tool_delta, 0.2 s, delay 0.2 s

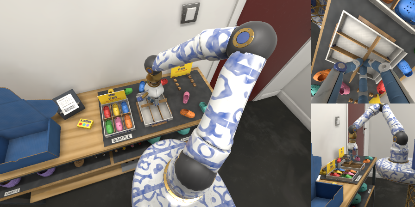R -8 653 453, 0 100 2, -30 -2 95, 0, tips 0 -9 147, 5 4 146, -7 5 145. Base. Head -17 56. Camera 732, 0 83 56, 100 0 0

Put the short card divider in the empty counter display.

R502499504501501500499t500513493i488492491m511493492 B500500500
